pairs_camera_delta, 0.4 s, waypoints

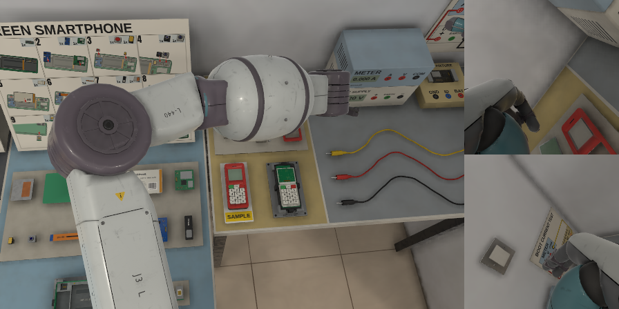R 403 -209 613, -47 -61 64, 87 -20 45, 119, tips 21 -14 152, 30 130 154, 6 130 155. L 94 -129 975, -46 41 79, 7 90 -43, 23, tips 25 -28 134, 25 -88 136, 9 -54 93. Camera 861, 6 -43 -90

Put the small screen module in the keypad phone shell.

R: position x=+0 y=+0 z=+0 thumb thumb_x=+0 thumb_y=+0 thumb_z=+0 | L: position x=-16 y=+12 z=+27 rotation rx=+0.0 ry=+0.0 rz=+0.1 grip=-1 thumb thumb_x=+0 thumb_y=+1 thumb_z=+0 index index_x=+0 index_y=+0 index_z=+0 middle middle_x=+0 middle_y=+0 middle_z=+0
